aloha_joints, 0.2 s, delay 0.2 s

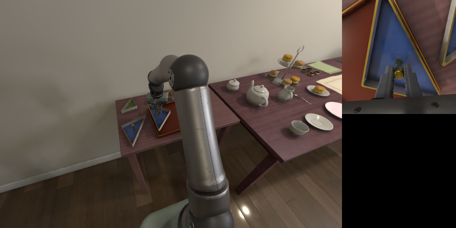R joints 6 36 7 90 -5 55 25, 608 -6 92, 0 0 -100, 36 93 0, 15. Torso joints 435. Camera 9 123 669, 67 -23 -70, -33 -94 0
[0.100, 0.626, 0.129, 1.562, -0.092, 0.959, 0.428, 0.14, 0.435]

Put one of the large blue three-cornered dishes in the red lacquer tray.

[0.096, 0.668, 0.122, 1.587, -0.096, 0.892, 0.431, 0.00, 0.435]
